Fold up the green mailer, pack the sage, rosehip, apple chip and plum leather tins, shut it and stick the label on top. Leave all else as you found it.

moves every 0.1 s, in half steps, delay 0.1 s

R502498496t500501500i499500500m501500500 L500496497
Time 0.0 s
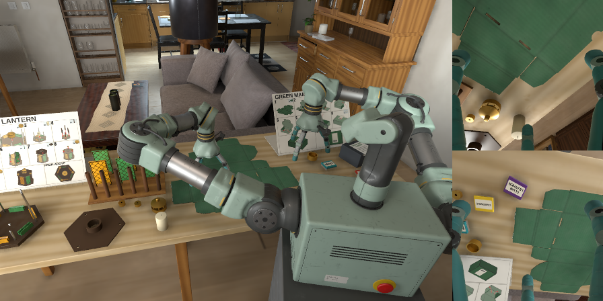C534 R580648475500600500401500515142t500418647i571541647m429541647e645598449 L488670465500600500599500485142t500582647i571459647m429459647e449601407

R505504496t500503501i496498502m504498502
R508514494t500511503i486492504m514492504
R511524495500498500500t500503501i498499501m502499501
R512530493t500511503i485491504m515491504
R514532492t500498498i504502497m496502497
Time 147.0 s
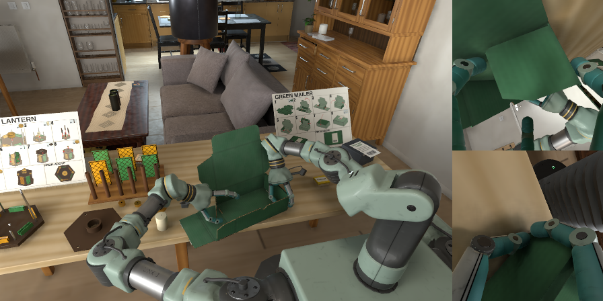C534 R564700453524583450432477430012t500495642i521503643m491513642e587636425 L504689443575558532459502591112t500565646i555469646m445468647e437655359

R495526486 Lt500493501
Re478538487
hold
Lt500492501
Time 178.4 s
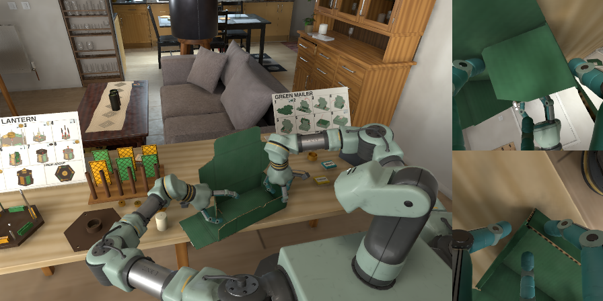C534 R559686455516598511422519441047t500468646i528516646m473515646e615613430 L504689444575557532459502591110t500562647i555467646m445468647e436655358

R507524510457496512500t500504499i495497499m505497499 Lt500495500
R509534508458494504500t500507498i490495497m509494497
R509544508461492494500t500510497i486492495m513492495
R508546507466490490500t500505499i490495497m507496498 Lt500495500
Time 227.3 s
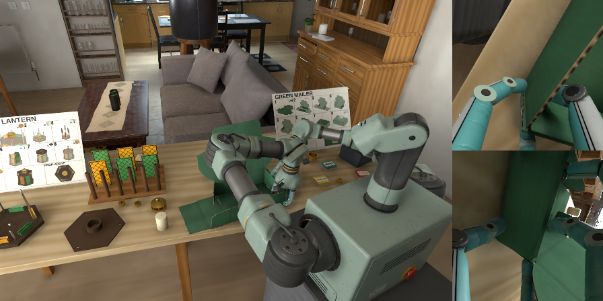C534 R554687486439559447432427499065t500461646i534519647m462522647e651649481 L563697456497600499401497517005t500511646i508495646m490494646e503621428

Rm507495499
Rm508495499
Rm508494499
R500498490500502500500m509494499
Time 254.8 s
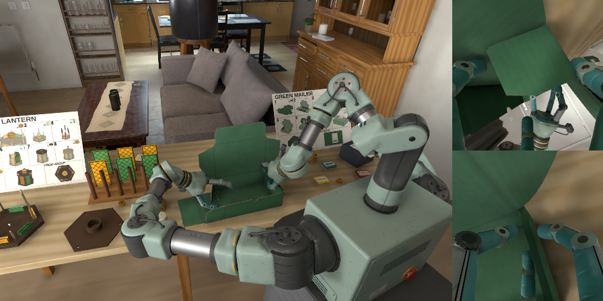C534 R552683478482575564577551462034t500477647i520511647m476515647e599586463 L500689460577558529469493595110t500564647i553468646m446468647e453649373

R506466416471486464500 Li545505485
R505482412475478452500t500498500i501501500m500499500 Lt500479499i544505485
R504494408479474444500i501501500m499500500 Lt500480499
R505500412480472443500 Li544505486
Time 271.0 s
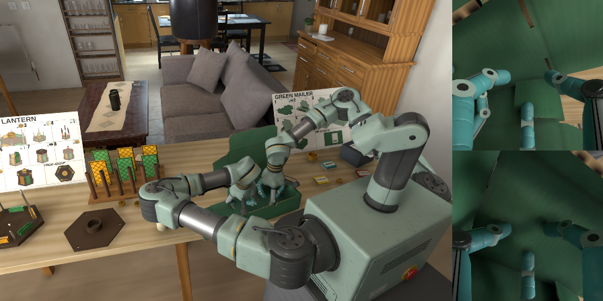C534 R551700461500600500410500457044t500469645i526515644m476514645e609604476 L520691452501590544412522457048t500532647i528484647m472483646e460637391

Ri504502501m495502501 L462500468506580498500
Ri504502502 L461500477508580497500m499500500
Rt500496502i505503502m496503502 L457502482508578494500
L444502484508572494500m499500500
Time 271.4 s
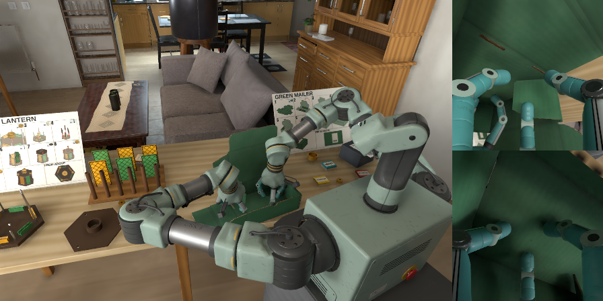C534 R551699461500600501410500457046t500468645i526515644m473516645e610604476 L514692447524588541403524505049t500532647i528484647m472483647e451638370

Rt500495502 L431500481508558491500e483490433
Rt500495501m496502501e504508502 L437492479501522482500m500501500
L455484479490484470500
L473476480479456461500m501500500
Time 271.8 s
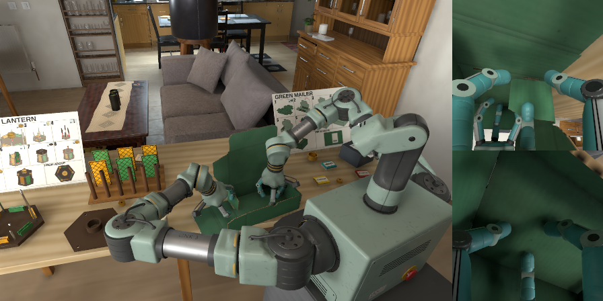C534 R551699461499600500410500457047t500468645i527515645m473516645e610604476 L504692444539585535410528533049t500532647i528484647m471484647e449637361

R507512500 L484476482474444457500t500501500
L489476481471440454500
L490474480471440454500
L490476480471440454500
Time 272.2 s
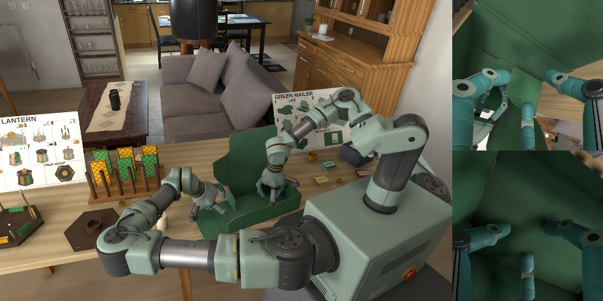C534 R551699461499600500410499457048t500468645i527515645m472516645e610603476 L500688441549579537415552502049t500533647i528484647m472484647e448638353

L493476478472444456500t500501500m499500500
L501478464478456459500
L510480446486474463500i501499500m499499500
L523484423496498471500
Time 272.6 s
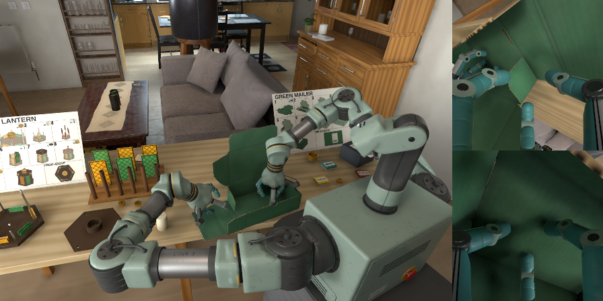C534 R551699461499600500410499457048t500468645i527515645m472516645e610603476 L499684437556571543437569466050t500533647i528484647m471484647e447639344

L536488407503518478500t500501500i502499500m499499500
L543490396509530481500
L547490401511532485500
L551494441509522488500
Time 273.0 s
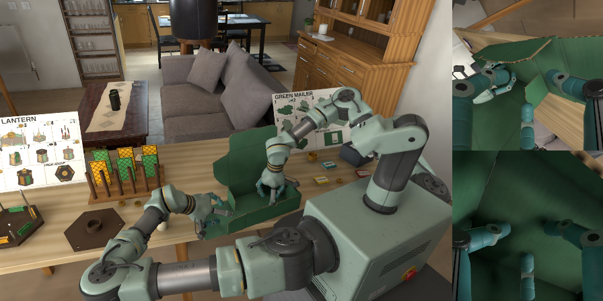C534 R551699461499600500410499457048t500468645i527515645m472516645e610603476 L503682422567562540446578468052t500534647i530483647m471483647e448639331

L558498487
L564502523500504497500
L562504534t500498500i497501500m502502500
L537504530t500495499i495503499m505503499
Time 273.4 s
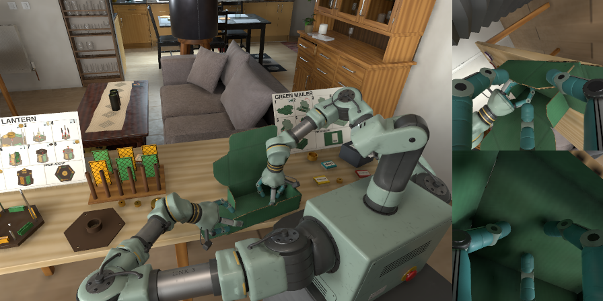C534 R551699461499600500410499457048t500468645i527515645m471516645e610604476 L513682416574557535448582476053t500535647i530483647m470482647e449640329

L511504525t500496500i497502500m503502500
L488502524t500497499i497502499m503502499
L481502531t500493498i492505498m508505498
L484500549t500500501i500500501m500500501
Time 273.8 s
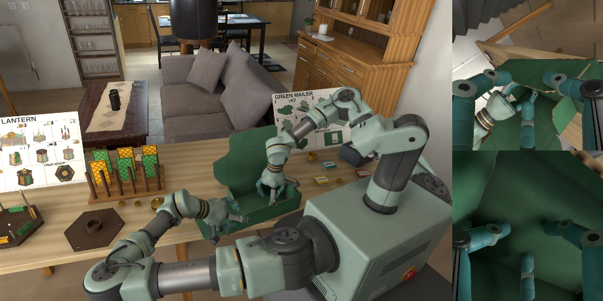C534 R551699461499600500410499457048t500468645i527515645m471516645e610603476 L516683420574557535448582476044t500530647i527485646m474485646e448642335

L492498568t500502501i502499501m498499501e497508564
L508496576500502500500
L526498575500508500500t500503500
L544498564501520502500
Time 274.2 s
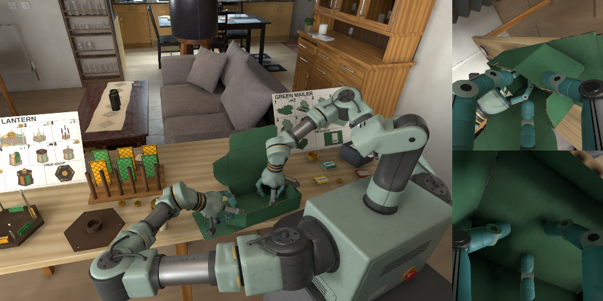C534 R551699461499600500410499457048t500468645i527515645m471516645e610603476 L514683430575557534448582476043t500530647i526485647m475485647e448643344

L561498552501530502500
L572496534501540502500
L579498516500544500500t500499500
L579498496500542500500
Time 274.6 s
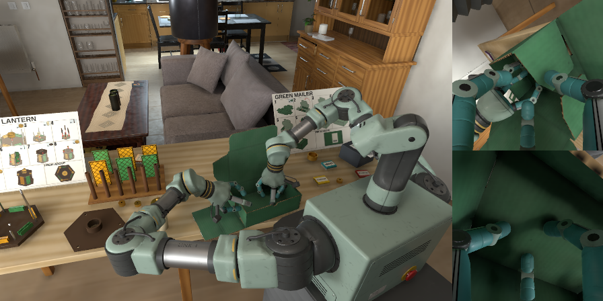C534 R551699461499600500410499457048t500468645i527515645m471516645e610603476 L523683439579557523445582484045t500532647i526485647m474485647e450646361

L574500483500534500500
L553498481500522500500t500498500
hold
hold
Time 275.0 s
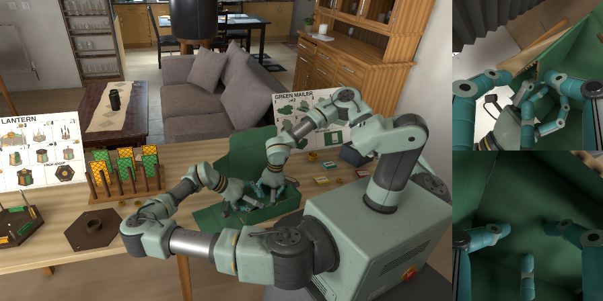C534 R551699461499600500410499457048t500468645i527515645m471516645e610603476 L535683437582557505443582496045t500531647i526485647m474485647e453647373

L500498500500498500500
L478498511500490500500
L453498520500478500500
L430498516500466500500
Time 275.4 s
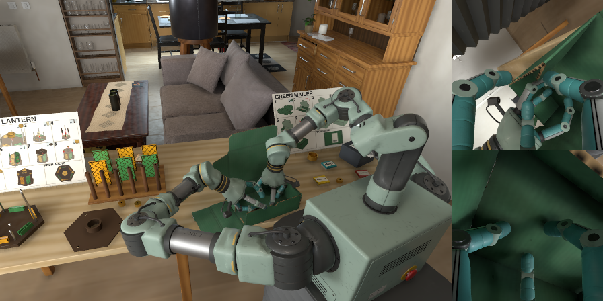C534 R551699461499600500410499457048t500468645i527515645m471516645e610603476 L535683437582557505443582497044t500530647i526485647m474485647e453647373

L421498504500456500500
L424498481500454500500
L432498468500456500500
L456496470500470500500
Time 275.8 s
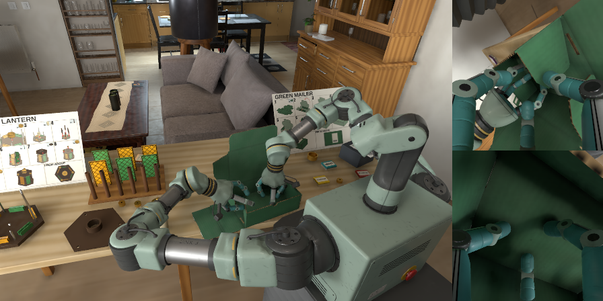C534 R551699461499600500410499457048t500468645i527515645m471516645e610603476 L522683439579557524445582484044t500530647i526485647m474485647e450646360

hold
L496498495
hold
hold
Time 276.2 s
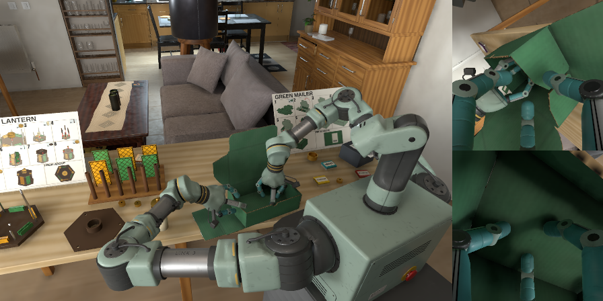C534 R551699461499600500410499457048t500468645i527515645m471516645e610603476 L516682436575557534448582477044t500530647i526485647m474485647e448645350

L503498500
L498498497500498503500
R507514500 L474494475498492507500
R507518500 L445494449494484512500
L427496424491474514500
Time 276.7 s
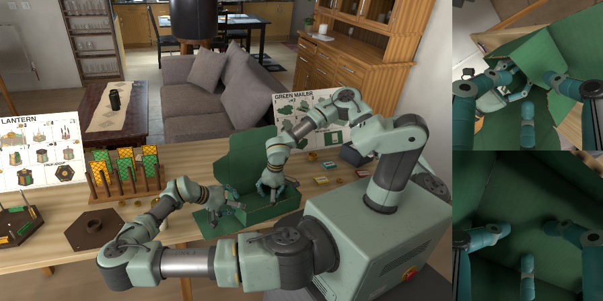C534 R551699461499600500410499457048t500468645i527515645m471516645e610603476 L515683435574558534447581476044t500530647i526485647m474485647e448644349

L426504413489464515500
L434516407491456514500
L441528407491450512500
L451548417492452509500
